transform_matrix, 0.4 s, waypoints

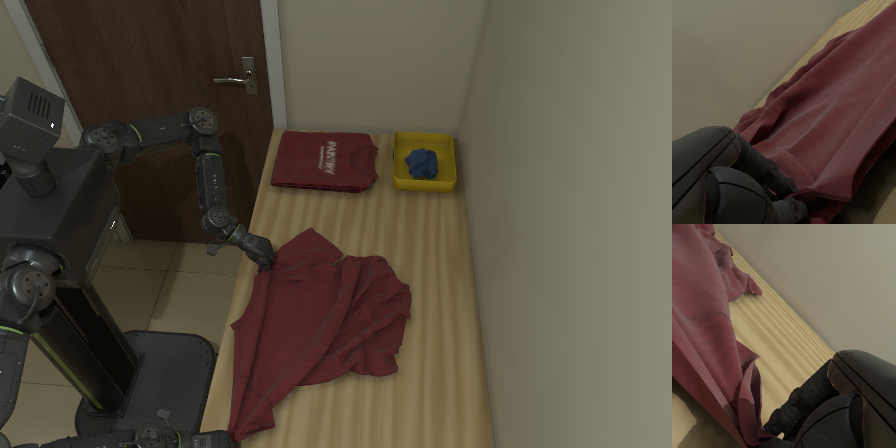R 465 -365 31, 30 8 -95, 92 23 31, 0, tips 14 29 103, 18 40 105, 3 35 104, -11 38 102, -23 39 92. L 467 147 30, 30 -8 -95, -91 25 -32, 0, tips 17 -39 103, 19 -48 107, 4 -36 102, -10 -38 102, -23 -40 92. Base. Camera 732 -730 1265, -5 65 -76, 100 8 1
right matrix: -0.248 0.920 0.303 0.465 0.969 0.234 0.082 -0.365 0.005 0.314 -0.950 0.031; gripper: 0.000; thumb: 0.014 0.029 0.103; index: 0.018 0.040 0.105; middle: 0.003 0.035 0.104; ring: -0.011 0.038 0.102; little: -0.023 0.039 0.092
left matrix: -0.266 -0.915 0.304 0.467 -0.964 0.253 -0.082 0.147 -0.002 -0.315 -0.949 0.030; gripper: 0.000; thumb: 0.017 -0.039 0.103; index: 0.019 -0.048 0.107; middle: 0.004 -0.036 0.102; ring: -0.010 -0.038 0.102; little: -0.023 -0.040 0.092
base: 0.000 0.000 0.000

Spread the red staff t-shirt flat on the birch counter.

right matrix: -0.249 0.921 0.300 0.459 0.969 0.236 0.080 -0.365 0.003 0.310 -0.951 0.023; thumb: 0.018 0.064 0.081; index: 0.014 0.016 0.090; middle: 0.005 0.027 0.098; ring: -0.011 0.039 0.102; little: -0.023 0.040 0.092
left matrix: -0.267 -0.915 0.302 0.451 -0.964 0.254 -0.083 0.103 0.000 -0.313 -0.950 0.026; thumb: 0.020 -0.075 0.076; index: 0.014 -0.017 0.091; middle: 0.005 -0.031 0.098
